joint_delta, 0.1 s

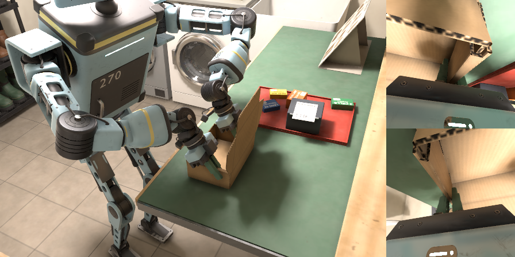R joints 106 25 -103 101 43 -64 -101, 571 -54 876, 58 12 -81, -22 97 -1, 8. L joints 112 33 -116 113 45 -71 -72, 519 158 849, 51 10 -85, -22 98 -2, 14. Torso joints 439. Base. Camera 1069 -723 1662, -54 60 -59, 77 63 -5

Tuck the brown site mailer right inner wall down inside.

R505498503495509499493492 L478489480492434486537500 T499 B500500500
